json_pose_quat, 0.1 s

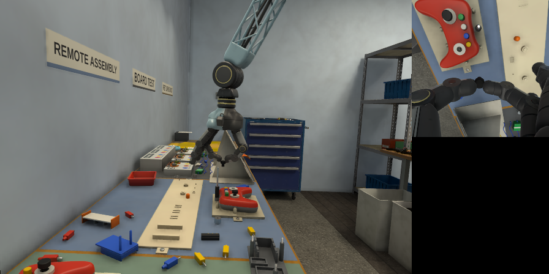R 488 -491 925, 3 -2 -100, 85 -53 3, 9, tips 0 -18 158, 30 95 176, 0 14 161, -30 99 175. Camera 775 347 1103, -26 -96 -11, -97 26 3
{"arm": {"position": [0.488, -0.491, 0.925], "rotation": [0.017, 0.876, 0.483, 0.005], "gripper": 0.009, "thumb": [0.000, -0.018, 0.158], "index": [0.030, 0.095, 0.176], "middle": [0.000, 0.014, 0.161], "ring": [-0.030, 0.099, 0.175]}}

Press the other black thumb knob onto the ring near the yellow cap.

{"arm": {"position": [0.476, -0.448, 0.903], "rotation": [0.013, 0.878, 0.479, 0.007], "gripper": 0.000, "thumb": [0.000, -0.010, 0.153], "middle": [0.000, 0.001, 0.154], "ring": [-0.030, 0.095, 0.176]}}
